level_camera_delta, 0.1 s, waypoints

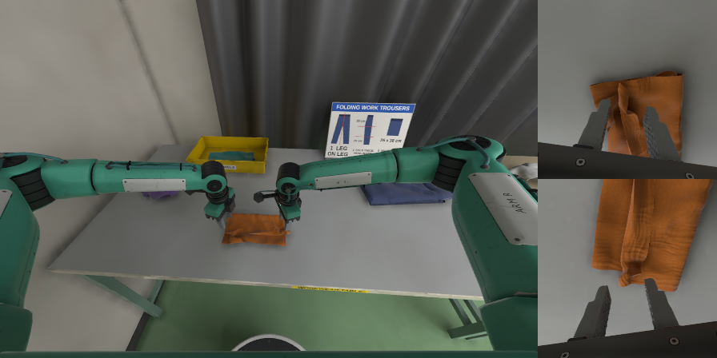R 58 550 378, 0 100 -1, -30 0 95, 39. L -156 549 385, 1 100 0, 33 0 94, 38. Base. Head 0 42. Camera 630, 0 67 74, 100 0 0

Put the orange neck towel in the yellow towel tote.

R500498510500515500500 L502497509500485501500 B500500500 E498500
